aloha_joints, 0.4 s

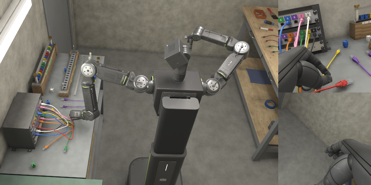R joints 127 44 -113 108 82 -68 65, 545 -159 353, 0 0 -100, 100 0 0, 81, tips 13 -10 103, 18 89 104, 3 90 105, -11 90 102, -24 88 86. L joints 128 70 119 117 -24 -79 -121, 111 628 59, 52 24 -82, 12 -97 -21, 0, tips 13 -34 104, 14 -43 105, 5 -37 59, -8 -34 52, -17 -33 47. Torso joints 812. Base. Camera -1159 343 1588, 70 -7 -71, -2 -100 8
[2.241, 1.217, 2.070, 2.042, -0.414, -1.371, -2.110, 0.00, 0.013, -0.034, 0.104, 0.014, -0.043, 0.105, 0.005, -0.037, 0.059, -0.008, -0.034, 0.052, -0.017, -0.033, 0.047, 2.208, 0.773, -1.964, 1.883, 1.437, -1.195, 1.138, 1.00, 0.013, -0.010, 0.103, 0.018, 0.089, 0.104, 0.003, 0.090, 0.105, -0.011, 0.090, 0.102, -0.024, 0.088, 0.086, 0.812, 0.000, 0.000, 0.000]

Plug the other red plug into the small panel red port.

[2.298, 1.301, 2.078, 1.988, -0.425, -1.347, -2.194, 0.00, 0.013, -0.037, 0.103, 0.014, -0.041, 0.104, 0.005, -0.037, 0.059, -0.008, -0.034, 0.053, -0.017, -0.033, 0.047, 2.204, 0.775, -1.968, 1.887, 1.430, -1.190, 1.142, 1.00, 0.013, -0.010, 0.103, 0.018, 0.089, 0.104, 0.003, 0.090, 0.105, -0.011, 0.090, 0.102, -0.024, 0.088, 0.086, 0.815, 0.000, 0.000, 0.000]
